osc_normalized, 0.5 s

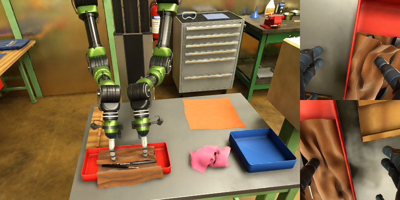R 666 -30 887, -7 0 -100, -100 -3 7, 106, tips 0 -62 146, 12 62 148, -12 61 148. L 659 92 889, -7 -1 -100, 99 15 -7, 88, tips 0 52 148, 12 -53 149, -12 -53 149. Base. Camera 1353 162 1560, -84 -4 -54, -3 100 -4

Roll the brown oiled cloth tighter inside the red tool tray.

[-0.051, -0.008, -0.001, 0.000, 0.000, 0.000, -0.64, 0.000, -0.020, -0.013, 0.000, 0.015, -0.009, 0.000, 0.015, -0.009, -0.055, -0.013, 0.001, 0.000, 0.000, 0.000, -0.74, 0.000, -0.018, 0.007, 0.000, 0.007, 0.003, 0.000, 0.006, 0.000, 0.000, 0.000, 0.000]
